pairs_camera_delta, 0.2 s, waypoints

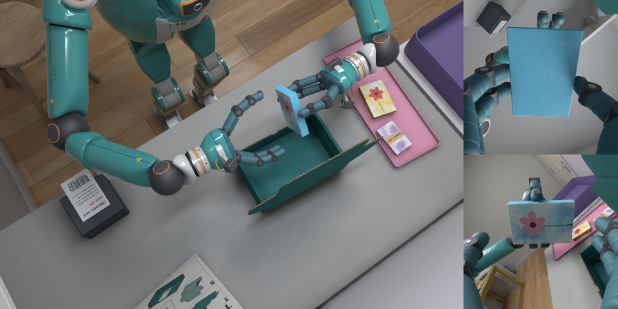R 74 -60 908, 88 -46 15, 34 81 47, 118, tips 0 -68 145, 12 67 146, -12 67 147. L 135 -103 926, -84 54 -10, 34 37 -86, 65, tips 0 43 145, 12 -39 146, -12 -39 146. Base. Camera 1948, 1 -29 -96

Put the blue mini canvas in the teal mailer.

R: position x=+1 y=-1 z=-6 rotation rx=+0.5 ry=-0.4 rz=+0.1 grip=+1 thumb thumb_x=+0 thumb_y=-1 thumb_z=+1 index index_x=+0 index_y=+0 index_z=+0 middle middle_x=+0 middle_y=+0 middle_z=+0 | L: position x=+1 y=-1 z=-7 rotation rx=+0.5 ry=-0.4 rz=+0.1 grip=-15 thumb thumb_x=+0 thumb_y=-12 thumb_z=-1 index index_x=+0 index_y=+10 index_z=-1 middle middle_x=+0 middle_y=+10 middle_z=-1 | base forward=+0 left=+0 turn_left=+0.0
